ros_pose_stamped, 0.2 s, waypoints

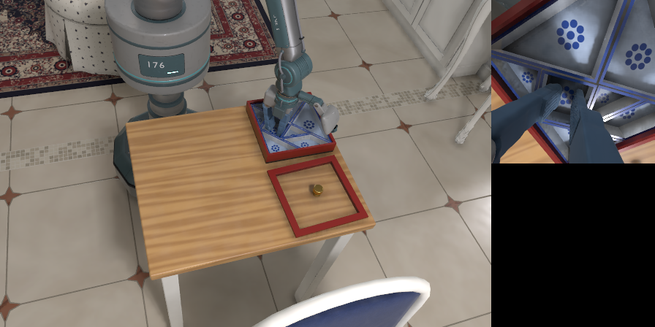R 439 346 24, 0 0 -100, 60 80 0, 19. Base. Camera 1236 45 1007, -56 15 -81, 13 99 9
pose: {position: {x: 0.4387, y: 0.3456, z: 0.0240}, orientation: {x: 0.317, y: 0.948, z: 0.001, w: 0.001}}
gripper: {position: 0.0186}
base: {forward: 0.0000, left: 0.0000, turn_left: 0.000}

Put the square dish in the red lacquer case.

pose: {position: {x: 0.4383, y: 0.3449, z: 0.0254}, orientation: {x: 0.317, y: 0.948, z: 0.002, w: 0.001}}
